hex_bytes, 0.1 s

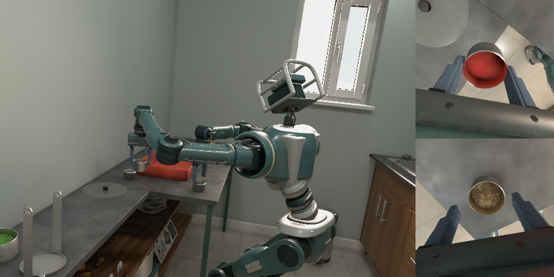R 8 475 1458, 1 100 0, 47 -1 88, 78. L -247 398 1341, 1 100 -1, 98 0 20, 59. Base. Camera 545, 2 20 98, 100 -10 0

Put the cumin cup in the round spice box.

7FF80D87C8178127E451D800800800800800800897800800800
